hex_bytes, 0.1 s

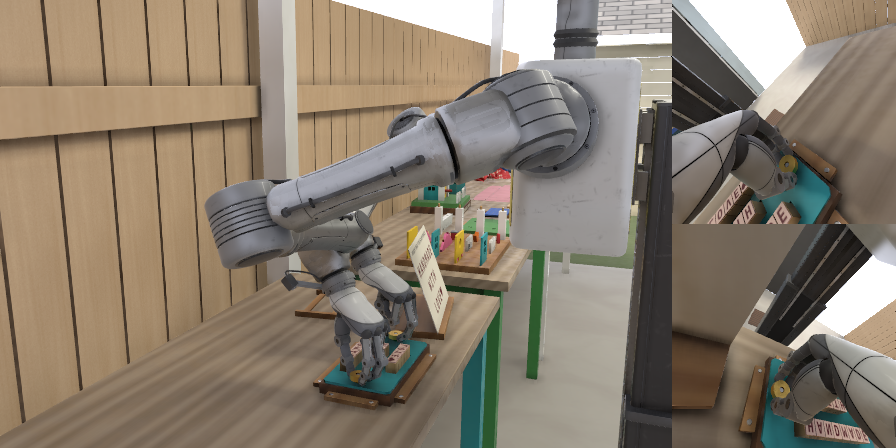R 119 498 1260, 0 100 0, 75 0 -66, 21, tips 15 31 134, 26 67 136, 7 69 135, -11 46 60. L 35 499 1069, 0 100 0, -69 0 72, 20, tips 16 -33 134, 26 -70 135, 6 -68 135, -12 -47 60. Base. Camera 543, 0 21 98, 100 1 0

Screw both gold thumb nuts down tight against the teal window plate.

800800800800800800C578007D980680D82480780881D807800800800800800800800800800C797FF82E80B8077E68078007E7807800800800800800800
